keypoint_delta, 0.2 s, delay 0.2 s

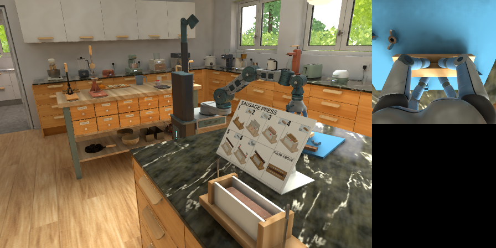R 616 492 1368, 1 100 -1, 7 1 100, 35, tips 0 -27 156, 27 0 156, 0 27 156, -28 0 157. Base. Camera 553, -1 32 95, 100 3 0

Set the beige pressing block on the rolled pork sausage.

R456458517515495494529500461t500520490i470500482m500470483r532500482 B500500500
